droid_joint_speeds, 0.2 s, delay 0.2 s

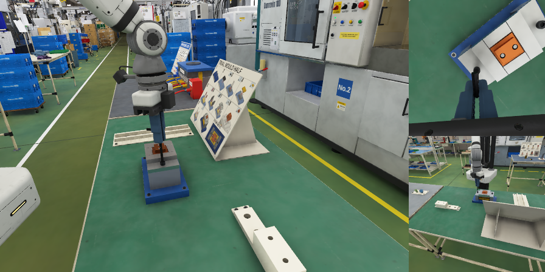R joints -31 22 113 0 44 -132, 465 246 159, 1 0 -100, 28 96 0, 5. Torso joints 512. Base. Camera 598 -315 405, -4 91 -40, 100 2 -4

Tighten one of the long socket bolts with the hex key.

[0.00, 0.01, -0.02, -0.01, 0.04, 2.12, 1.00, 0.000, 0.000, 0.000, 0.00]
